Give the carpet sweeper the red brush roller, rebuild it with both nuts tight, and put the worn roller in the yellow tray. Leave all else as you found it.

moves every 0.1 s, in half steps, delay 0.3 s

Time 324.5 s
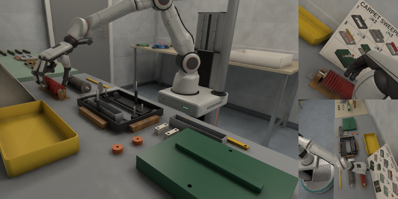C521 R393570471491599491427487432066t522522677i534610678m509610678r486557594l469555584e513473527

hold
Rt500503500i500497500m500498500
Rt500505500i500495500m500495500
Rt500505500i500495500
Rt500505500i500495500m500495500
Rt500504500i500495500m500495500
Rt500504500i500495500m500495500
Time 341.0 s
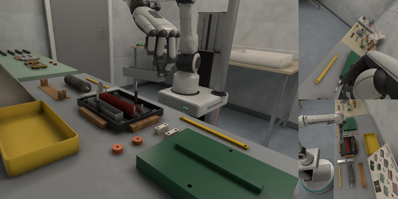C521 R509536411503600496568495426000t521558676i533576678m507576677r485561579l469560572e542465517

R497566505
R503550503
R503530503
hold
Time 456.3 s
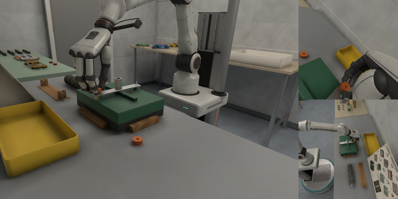C521 R458553411502600499452500412020t521546676i534588678m509586678r486560580l469559572e537466517

R503498503503548500500
R503498503503550500500
R503498503503550503500
R504498502503562503500
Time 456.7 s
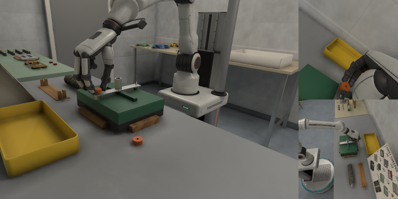C521 R458553412502600499421500438020t522546676i534588678m509586677r485561579l469559572e541465517

R504500502503578500500
R503500500503586500500
R503498500503586500500
R503498500504586499500t500511497i498491498m500496498
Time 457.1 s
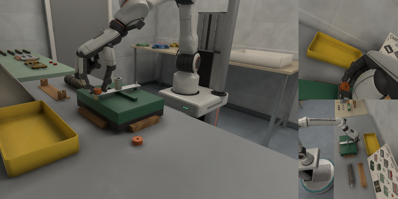C521 R458553412501600498402500479020t523546676i534588678m509585677r485561579l469559572e540467510

R501500502504582499500
R501500502503578500500
R501498502502572499500
R501498502503560497500
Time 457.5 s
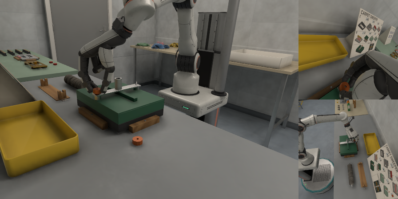C521 R458553411500600498406501535020t523545677i534588678m509585677r485561579l469559572e536473498

R501498502503550497500
R501498502502546499500
R500498503500544497500
R501500502500532497500
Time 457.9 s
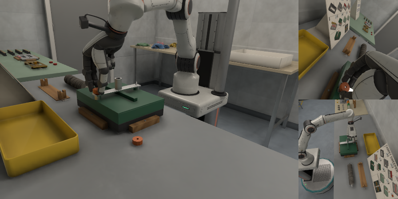C521 R459553411499600499437500578020t522545677i534587679m509585677r485561579l469559572e529485483

R501500502500514497500
hold
hold
R503498503500496500500t502510497i499493498m500497499
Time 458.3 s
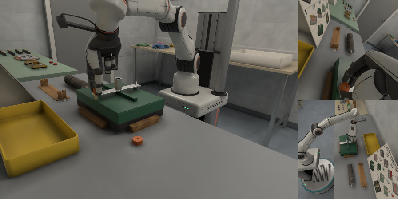C521 R459553411500600499464500593020t521545676i534587679m509585677r485561579l469559572e523497474

R503498503500494500500t501505499i499497499m500498499
R503498503500494500500t499500500i499500500m500501500
R501498504500490500500t499499500i500501500
R501498504500474500500t499498500i500501500m500502500
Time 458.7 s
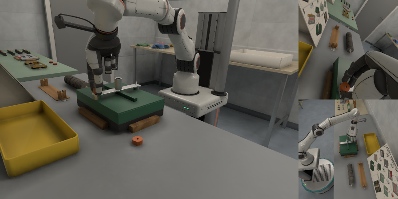C521 R459553411500600500465500593020t522545676i534587679m509585677r485561579l469559572e523498474

R501496504500456500500t500498500i500502500m500503500
R501494504498448501500t500497500i500504500m500504500
R500494503496446501500t500492500i500509500m500510501r500498506l501498505
R500496503497440500500r500498505l500498504
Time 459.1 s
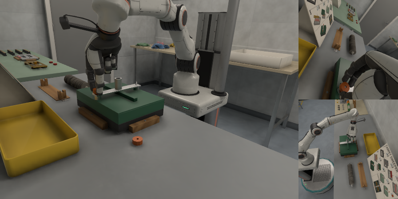C521 R459553411501600500454500589024t521543677i534589679m509586677r485561579l469559572e525493476

R500494503498428501500i500504499m500506500r500497509l501497508
R501494504497422503500t500499500m500502500r500500506l501500505
R499494506497420503500r500500505l501500504
R499494506497416503500r500500503l501500502
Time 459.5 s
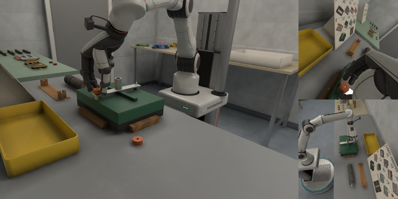C521 R459553411502600500422501562040t521536677i534598679m509596678r485559584l469557576e532481488

R501494504496416501500r500499504l500500502
R499494506496426501500r500500502l500500502
R498496504496434501500r500499502l501499502
R500496503496438501500l501499501
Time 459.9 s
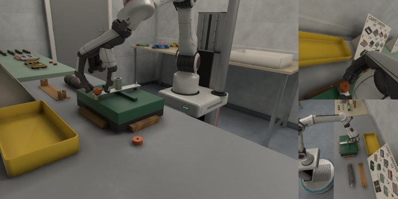C521 R458553412501600501400501505042t521535677i534598678m509598678r485558591l469556582e539469505

R498496504497442500500
R497496503497450500500
R497496503496452501500
R498496504497454500500
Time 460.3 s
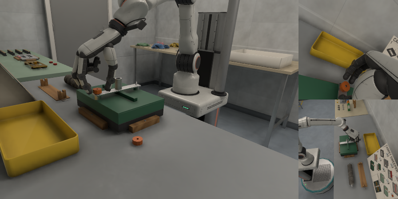C521 R458553412501600501412501453042t521535677i534598678m509598678r486557594l470556584e541465515

R497496503497456500500
R497496503496454498500
R497496503497452497500
R497496503499452498500
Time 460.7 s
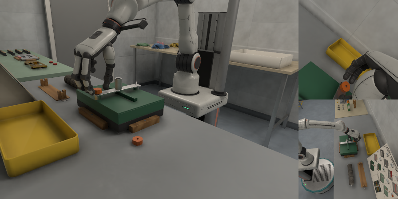C521 R458553412500600501435501424042t521535677i534598678m509598678r486557594l470555584e540465518

R498498501497452500500
R498498501497450500500
R498498501499442498500
R498498501500434497500
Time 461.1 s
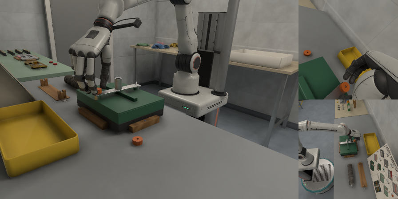C521 R458553412500600501466501406042t521535677i534598678m509598678r486557594l470555584e535466516

R498500501500430497500
R500500500499426496500
R498500501500424497500
R498500501500424497500
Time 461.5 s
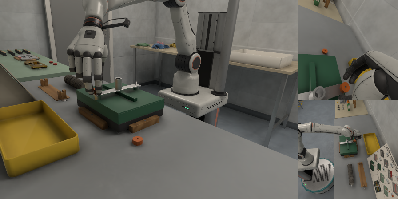C521 R458552411499600500510500400042t521535677i534598678m509598678r486557594l470555584e526471511

R500500500502432496500
R500502500503444497500
R502502499503450497500
R501500502503450497500
